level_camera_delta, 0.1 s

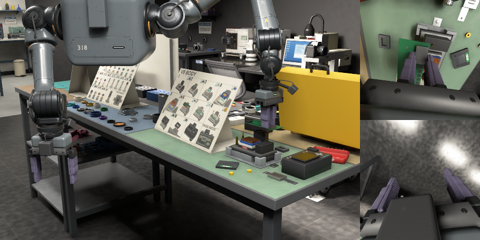R -351 437 1053, 0 100 0, -99 0 15, 94. L 302 383 1381, 0 100 0, -79 0 -61, 21. Base. Camera 1393, 0 26 97, 100 2 0

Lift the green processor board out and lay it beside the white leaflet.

R500500500 L526508540500500500479 B500500500
